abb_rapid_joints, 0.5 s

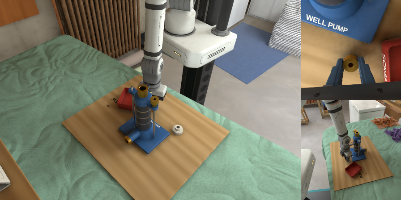R joints -32 46 126 1 8 -1, 400 214 829, 0 0 -100, 53 -85 0, 27. Torso joints 591. Camera 814 734 1538, -43 -56 -71, -79 61 0
MoveAbsJ [-32.0,45.7,126.2,1.1,8.3,-0.7], vmax, fine, tool0;
g_MoveTo 27.5;
Set_torso [590.8];

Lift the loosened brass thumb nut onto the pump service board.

MoveAbsJ [-32.0,45.5,126.5,1.3,8.0,-1.0], vmax, fine, tool0;
g_MoveTo 42.5;
